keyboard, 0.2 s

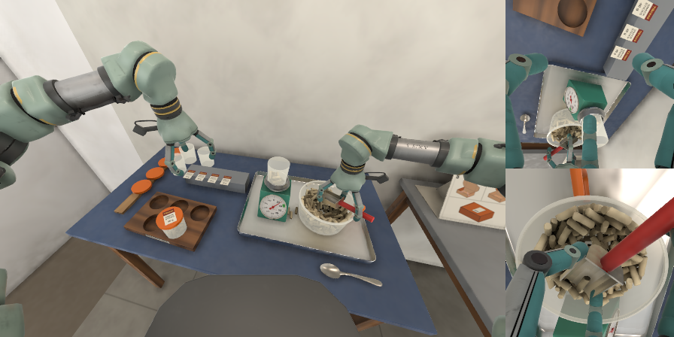R 310 465 382, 16 99 4, -71 14 -69, 88, tips 0 -11 147, 67 40 145, -53 42 145. L -180 300 402, 7 98 16, -60 -9 80, 96, tips 0 56 146, 48 -28 146, -49 -28 146. Base. Head 0 40. Camera 1369, 0 65 76, 100 0 0

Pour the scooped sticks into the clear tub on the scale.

R> d9 r11 s11 i9 q1 j6 x15
